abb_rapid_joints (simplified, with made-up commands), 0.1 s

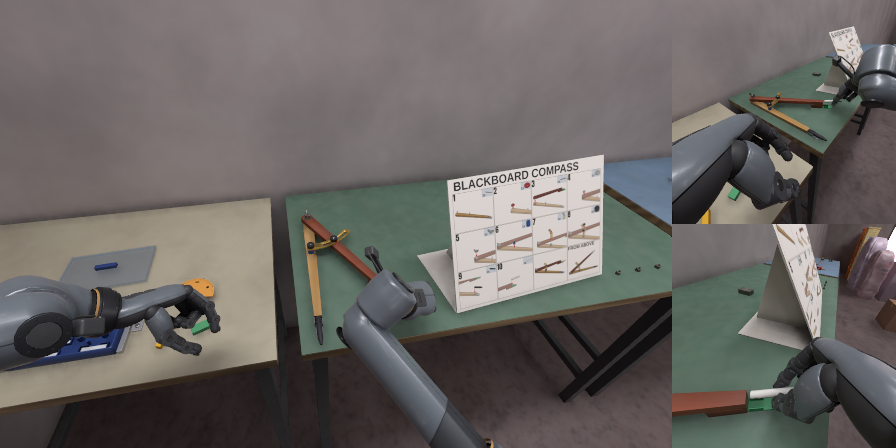R joints 3 12 -26 108 -28 -96 120, 534 -238 33, 47 10 -88, 4 -100 -9, 0, tips 17 37 124, 24 55 125, 6 45 63, -14 43 57. L joints 81 96 -99 135 107 -19 18, 450 150 143, -25 -44 -86, -87 50 0, 12, tips 17 -26 124, 25 -66 125, 6 -44 75, -13 -40 66. Torso joints 646. Base. Head -10 39. Camera 134 -15 612, 76 -14 -64, -18 -98 0
T_ROB_R: MoveAbsJ [3.5,11.9,-25.7,107.5,-28.3,-96.4,120.2], v10, fine, tool0;
T_ROB_R: g_MoveTo 0.0;
T_ROB_R: Set_thumb [17.2,37.1,123.6];
T_ROB_R: Set_index [24.2,55.2,125.0];
T_ROB_R: Set_middle [5.6,44.9,63.5];
T_ROB_R: Set_ring [-13.6,43.0,56.9];
T_ROB_L: MoveAbsJ [81.0,96.4,-99.2,135.2,106.9,-19.4,17.5], v10, fine, tool0;
T_ROB_L: g_MoveTo 12.3;
T_ROB_L: Set_thumb [17.0,-26.3,123.6];
T_ROB_L: Set_index [25.3,-66.3,124.7];
T_ROB_L: Set_middle [5.6,-43.7,74.7];
T_ROB_L: Set_ring [-13.1,-40.3,66.4];
Set_torso [646.2];
Set_base [0.0,0.0,0.0];
Set_head [-10.5,39.5];

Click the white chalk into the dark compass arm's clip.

T_ROB_R: MoveAbsJ [3.0,11.7,-26.1,105.7,-28.7,-94.7,121.4], v80, fine, tool0;
T_ROB_R: Set_thumb [19.1,42.6,122.6];
T_ROB_R: Set_index [23.2,49.2,123.0];
T_ROB_R: Set_middle [5.6,44.9,65.0];
T_ROB_R: Set_ring [-13.5,42.6,57.9];
T_ROB_L: MoveAbsJ [81.0,96.4,-99.2,135.2,107.0,-19.4,17.5], v10, fine, tool0;
T_ROB_L: g_MoveTo 12.5;
T_ROB_L: Set_thumb [17.0,-26.6,123.5];
T_ROB_L: Set_index [25.4,-66.8,124.8];
T_ROB_L: Set_middle [5.6,-43.7,74.8];
T_ROB_L: Set_ring [-13.3,-39.9,66.1];
Set_head [-10.4,39.5];
